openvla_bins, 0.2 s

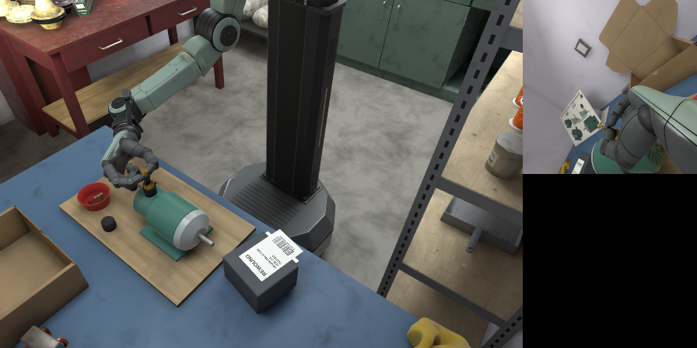R -256 11 874, 78 49 -39, -62 61 -50, 1, tips 23 41 129, 24 68 131, 8 54 76, -13 51 68. Base. Camera 771, 0 -72 -70

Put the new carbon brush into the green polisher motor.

128 130 130 128 128 128 0 128 128 128 128 128 128 128 128 128 128 128 128 128 128 128
